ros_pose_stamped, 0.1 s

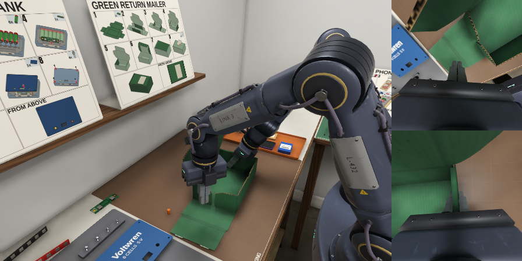R 516 -105 24, 51 5 -86, 8 -100 -1, 9. L 466 198 97, 0 0 -100, -61 -80 0, 1. Base. Camera 192 696 593, 46 -77 -45, -86 -52 0
right_pose: {position: {x: 0.5160, y: -0.1049, z: 0.0238}, orientation: {x: -0.963, y: -0.036, z: -0.267, w: 0.014}}
right_gripper: {position: 0.0094}
left_pose: {position: {x: 0.4662, y: 0.1980, z: 0.0973}, orientation: {x: 0.948, y: -0.320, z: 0.000, w: 0.002}}
left_gripper: {position: 0.0007}
base: {forward: 0.0000, left: 0.0000, turn_left: 0.000}

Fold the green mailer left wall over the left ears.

right_pose: {position: {x: 0.5197, y: -0.1077, z: 0.0152}, orientation: {x: -0.960, y: -0.033, z: -0.278, w: 0.011}}
right_gripper: {position: 0.0081}
left_pose: {position: {x: 0.4638, y: 0.2326, z: 0.0867}, orientation: {x: 0.985, y: -0.172, z: 0.000, w: 0.002}}
left_gripper: {position: 0.0000}
base: {forward: 0.0001, left: 0.0000, turn_left: 0.000}
